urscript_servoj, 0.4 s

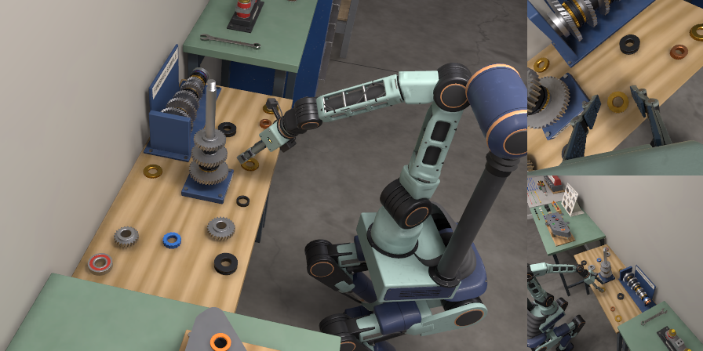R joints -17 -10 -36 128 -40 33 54, 428 -233 56, 41 -42 -81, -71 -70 0, 68. Torso joints 13. Base. Camera 639 1014 1136, -15 -72 -68, -99 12 9
servoj([-0.3018, -0.1694, -0.6254, 2.2290, -0.6937, 0.5775, 0.9507])
rq_move(129)
set_torso([0.013])
set_base([0.000, 0.000, 0.0000])

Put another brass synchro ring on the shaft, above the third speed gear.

servoj([-0.3673, -0.1265, -0.7069, 2.2813, -0.7628, 0.4920, 1.0352])
